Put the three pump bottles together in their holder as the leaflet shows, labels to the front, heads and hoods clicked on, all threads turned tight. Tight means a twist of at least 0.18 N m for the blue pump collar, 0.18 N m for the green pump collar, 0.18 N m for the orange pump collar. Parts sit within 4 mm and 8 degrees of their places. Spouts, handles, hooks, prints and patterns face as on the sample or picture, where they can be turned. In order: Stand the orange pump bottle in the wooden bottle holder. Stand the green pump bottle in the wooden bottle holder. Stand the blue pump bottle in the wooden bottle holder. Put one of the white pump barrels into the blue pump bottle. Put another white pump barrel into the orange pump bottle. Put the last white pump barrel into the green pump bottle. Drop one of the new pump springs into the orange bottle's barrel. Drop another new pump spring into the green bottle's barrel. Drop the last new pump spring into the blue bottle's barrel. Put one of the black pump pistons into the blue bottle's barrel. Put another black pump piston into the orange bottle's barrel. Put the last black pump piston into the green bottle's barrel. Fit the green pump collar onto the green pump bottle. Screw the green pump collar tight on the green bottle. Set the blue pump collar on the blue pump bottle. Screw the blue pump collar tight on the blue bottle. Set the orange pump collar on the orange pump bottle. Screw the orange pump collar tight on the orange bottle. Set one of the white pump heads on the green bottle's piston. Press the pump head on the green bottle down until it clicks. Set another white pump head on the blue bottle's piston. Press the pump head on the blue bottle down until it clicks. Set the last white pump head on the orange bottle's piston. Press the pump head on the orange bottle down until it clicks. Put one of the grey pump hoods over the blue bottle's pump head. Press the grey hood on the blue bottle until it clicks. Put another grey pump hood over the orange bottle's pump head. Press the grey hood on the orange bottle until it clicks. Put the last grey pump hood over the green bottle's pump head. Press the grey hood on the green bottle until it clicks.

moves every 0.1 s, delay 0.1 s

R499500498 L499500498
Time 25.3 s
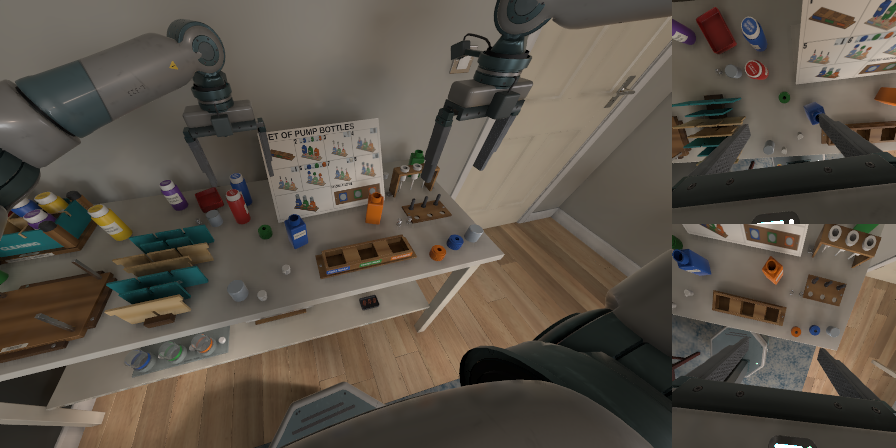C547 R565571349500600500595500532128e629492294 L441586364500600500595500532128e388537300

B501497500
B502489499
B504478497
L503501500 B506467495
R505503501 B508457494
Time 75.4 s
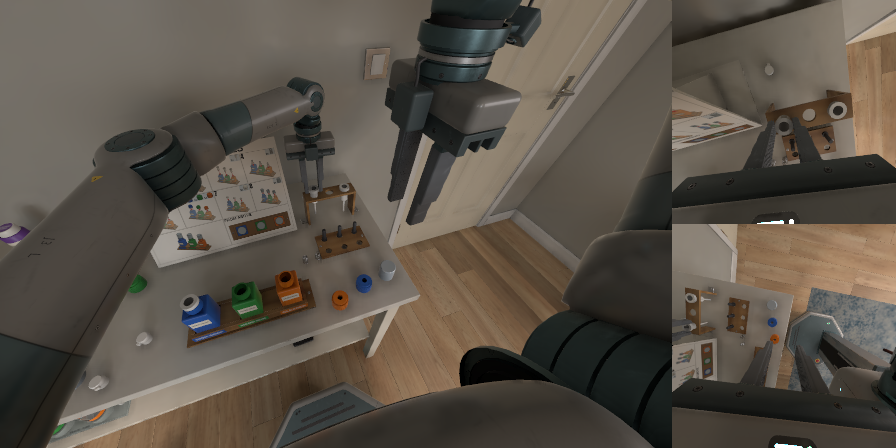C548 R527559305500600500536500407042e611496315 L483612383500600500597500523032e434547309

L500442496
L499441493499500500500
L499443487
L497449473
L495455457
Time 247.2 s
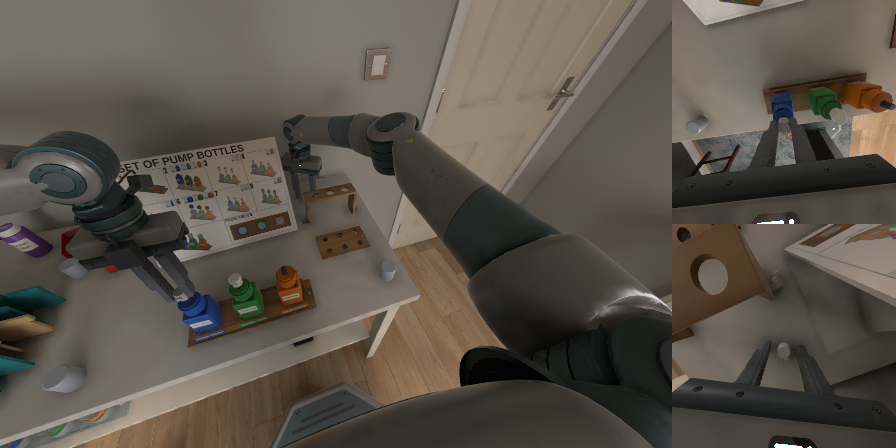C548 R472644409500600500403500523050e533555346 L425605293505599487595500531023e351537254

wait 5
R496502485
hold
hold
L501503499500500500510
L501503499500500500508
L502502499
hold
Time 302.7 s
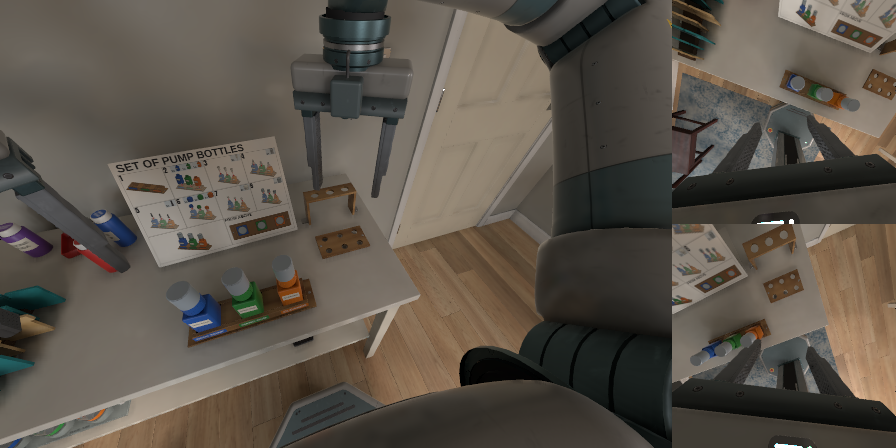C548 R505559317500600500598500481084e587507334 L428559272500600500567500574084e353505234

hold
R500500498
hold
hold
hold
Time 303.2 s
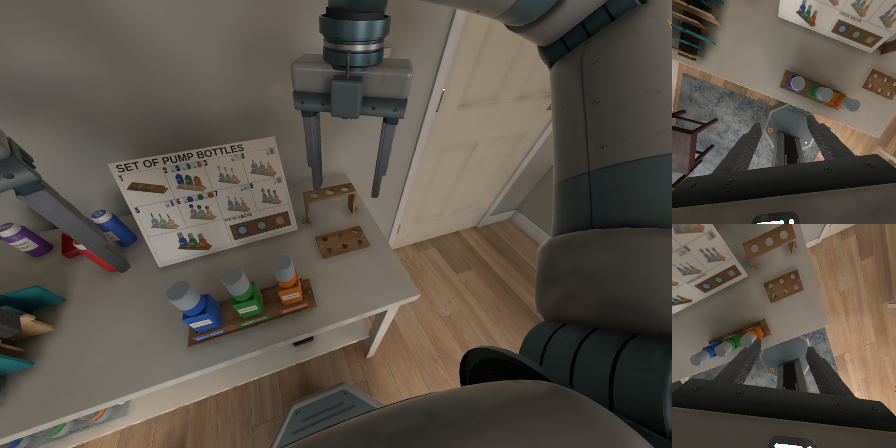C548 R505559317500600500598500481084e587507334 L428559272500600500567500574084e353505234

done
